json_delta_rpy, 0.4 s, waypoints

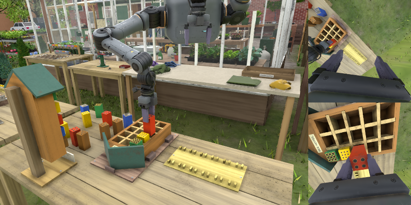R 422 -299 184, 0 0 -100, -81 58 0, 43. L 318 -40 527, 0 0 -100, 0 100 0, 94. Base. Camera 1383 -300 657, -93 3 -38, 5 100 -5

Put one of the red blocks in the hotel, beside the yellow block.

{"right": {"position": {"x": -0.1, "y": -0.9, "z": -22.7}, "grip": 0.36}, "left": {"position": {"x": 0.0, "y": 0.0, "z": -0.1}}, "base": {"forward": 0.0, "left": 0.1, "turn_left": 0.0}}
